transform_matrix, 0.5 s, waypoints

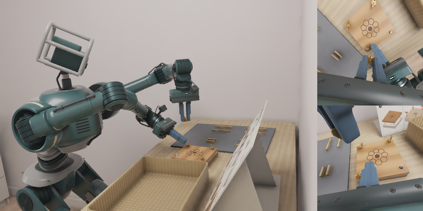R 472 131 73, 86 -10 -50, -11 -99 1, 0. L 483 144 164, -2 1 -100, -83 -56 1, 13. Base. Camera 871 -953 493, -41 89 -22, 91 40 -9
right matrix: 0.499 -0.110 0.860 0.472 -0.047 -0.994 -0.100 0.131 0.865 0.010 -0.501 0.073; gripper: 0.000
left matrix: 0.558 -0.829 -0.024 0.483 -0.829 -0.559 0.015 0.144 -0.026 0.012 -1.000 0.164; gripper: 0.013
base: 0.000 0.000 0.000

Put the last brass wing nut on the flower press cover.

right matrix: 0.498 -0.105 0.861 0.471 -0.046 -0.994 -0.094 0.131 0.866 0.008 -0.500 0.065
left matrix: -0.171 -0.985 -0.021 0.474 -0.985 0.170 0.014 0.081 -0.010 0.023 -1.000 0.139; gripper: 0.000
